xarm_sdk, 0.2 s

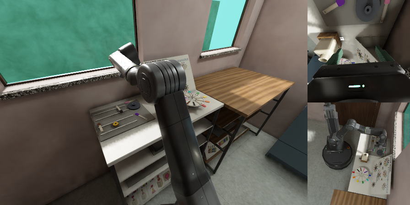R 369 564 156, 36 -7 -93, 22 98 1, 102. Base. Head 42 34. Camera -104 62 496, 62 56 -55, 67 -74 0
arm.set_servo_cartesian([368.6, 564.0, 156.1, 179.4, 21.6, 167.1])
arm.set_gripper_position(786)
base.move(0.0, 0.0, 0.0)
head.move(42.1, 33.6)

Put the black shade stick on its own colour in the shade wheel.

arm.set_servo_cartesian([314.8, 596.9, 130.0, 179.8, 26.4, 167.7])
base.move(-0.2, 0.0, 0.0)
